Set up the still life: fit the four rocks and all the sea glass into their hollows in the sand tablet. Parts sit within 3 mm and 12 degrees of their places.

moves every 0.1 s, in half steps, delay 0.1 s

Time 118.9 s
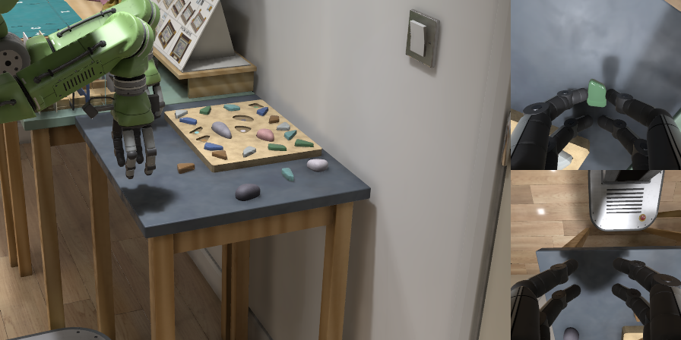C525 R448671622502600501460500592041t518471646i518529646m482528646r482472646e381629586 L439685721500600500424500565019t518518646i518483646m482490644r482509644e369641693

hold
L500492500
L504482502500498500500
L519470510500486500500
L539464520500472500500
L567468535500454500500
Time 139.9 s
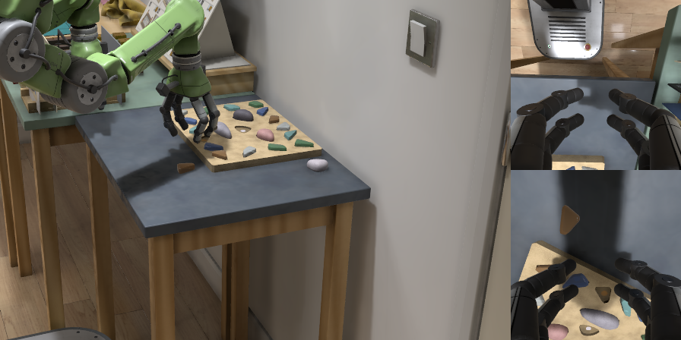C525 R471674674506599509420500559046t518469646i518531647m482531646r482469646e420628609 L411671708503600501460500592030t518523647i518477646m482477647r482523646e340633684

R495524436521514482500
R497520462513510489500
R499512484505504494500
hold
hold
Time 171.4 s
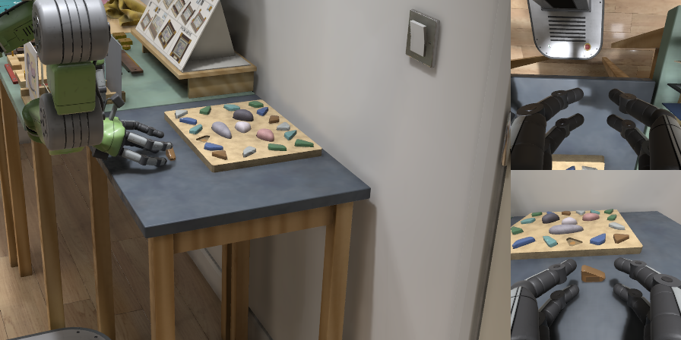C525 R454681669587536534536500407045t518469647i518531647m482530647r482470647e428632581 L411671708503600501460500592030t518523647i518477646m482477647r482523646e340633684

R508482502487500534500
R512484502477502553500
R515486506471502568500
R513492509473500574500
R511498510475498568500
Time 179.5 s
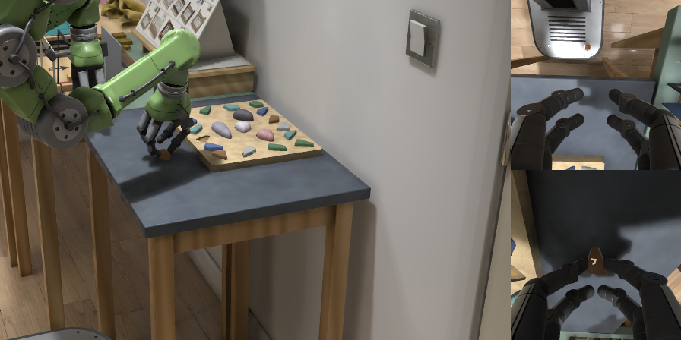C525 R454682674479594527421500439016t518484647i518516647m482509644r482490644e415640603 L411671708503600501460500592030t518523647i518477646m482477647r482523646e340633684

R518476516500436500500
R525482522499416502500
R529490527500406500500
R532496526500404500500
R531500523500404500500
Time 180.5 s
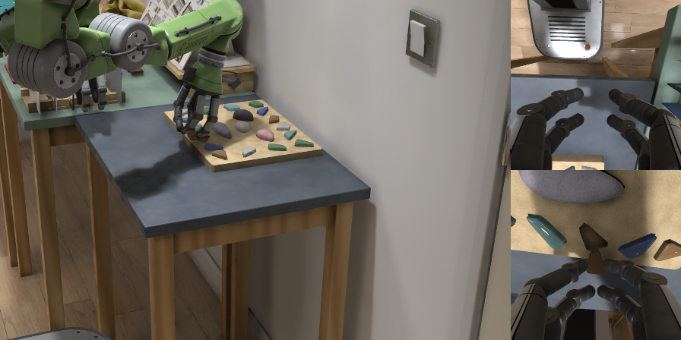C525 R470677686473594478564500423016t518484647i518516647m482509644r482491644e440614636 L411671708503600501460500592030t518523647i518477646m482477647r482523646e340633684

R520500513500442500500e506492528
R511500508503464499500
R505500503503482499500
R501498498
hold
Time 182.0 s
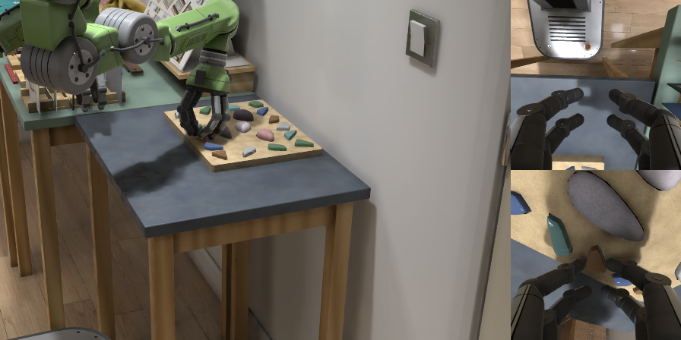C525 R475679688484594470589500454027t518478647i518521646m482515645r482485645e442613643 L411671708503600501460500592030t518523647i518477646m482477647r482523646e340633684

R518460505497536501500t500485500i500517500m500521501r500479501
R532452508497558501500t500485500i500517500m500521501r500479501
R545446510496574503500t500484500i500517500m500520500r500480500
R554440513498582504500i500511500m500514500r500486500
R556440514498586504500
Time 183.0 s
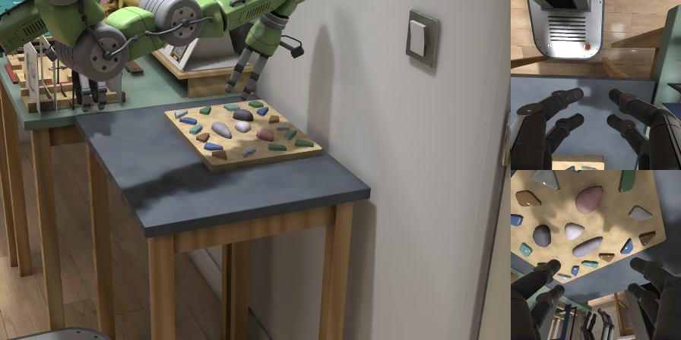C525 R499652696460591508478499402084t518449647i518550647m482550647r482450647e463604644 L411671708503600501460500592030t518523647i518477646m482477647r482523646e340633684

R547482509503572504500
R535492507502554501500e509524487
R519496503502534501500
R506498501500516500500
hold
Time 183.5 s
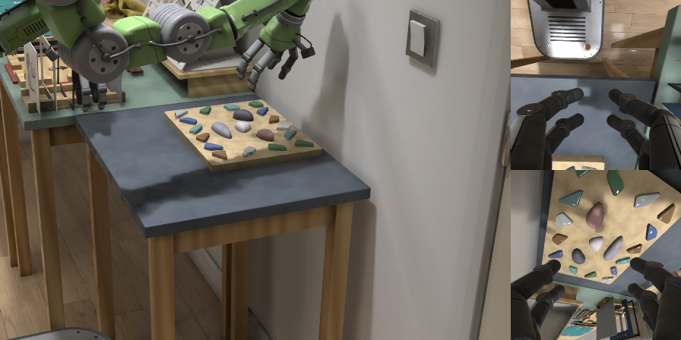C525 R509649699467590529433499426084t518449647i518550647m482550647r482450647e467610639 L411671708503600501460500592030t518523647i518477646m482477647r482523646e340633684

hold
hold
hold
hold
hold
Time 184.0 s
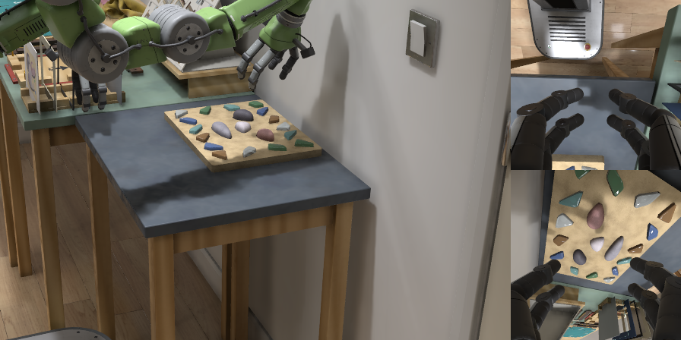C525 R509649699468590529433499426084t518449647i518550647m482550647r482450647e467610639 L411671708503600501460500592030t518523647i518477646m482477647r482523646e340633684

hold
hold
hold
hold
hold
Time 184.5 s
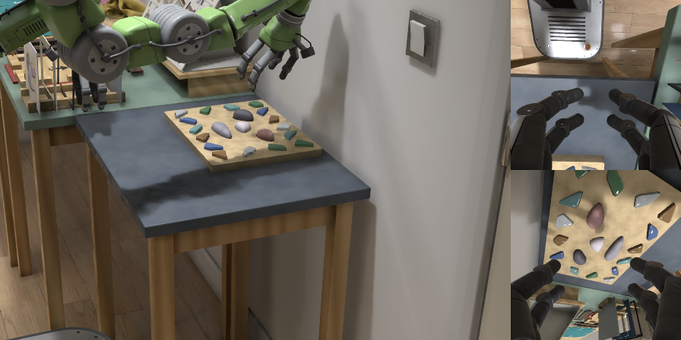C525 R509649699468590529433499426084t518449647i518550647m482550647r482450647e467610639 L411671708503600501460500592030t518523647i518477646m482477647r482523646e340633684

done
